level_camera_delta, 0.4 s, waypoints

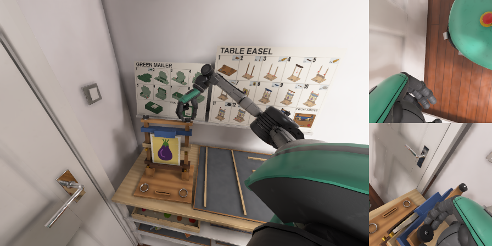R 20 292 512, 5 99 -16, -97 1 -23, 31, tips 15 24 124, 24 70 125, 6 69 125, -10 40 62, -22 39 55. L -288 969 -306, 27 72 -64, 51 -67 -54, 25, tips 15 -27 124, 21 -67 126, 4 -66 125, -12 -68 122, -27 -70 109. Base. Head -36 31. Camera 1451, 1 53 85, 100 -1 0

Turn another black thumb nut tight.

R499499499500481503499t500500500i500499500m500500500r500500503l501499503 L500500500500500500501t500500500i500500499m500501500l500499500 E500500
